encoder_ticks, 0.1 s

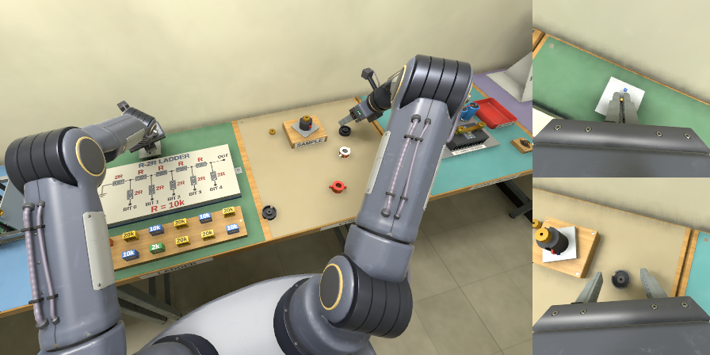R joints 28 44 -24 67 41 47 95, 568 -540 69, 50 15 -85, 29 -96 0, 64. L joints -16 67 -14 60 140 -31 53, 734 130 32, 53 14 -84, 24 -97 0, 5. Torso joints 539. Camera 41 -28 692, 53 -20 -82, -36 -93 0
2367,2547,1778,2816,2509,2588,3126,64,1870,2814,1893,2736,3638,1700,2645,5,539

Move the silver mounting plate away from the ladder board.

2367,2547,1778,2816,2509,2588,3126,64,1870,2814,1893,2736,3639,1701,2645,0,539
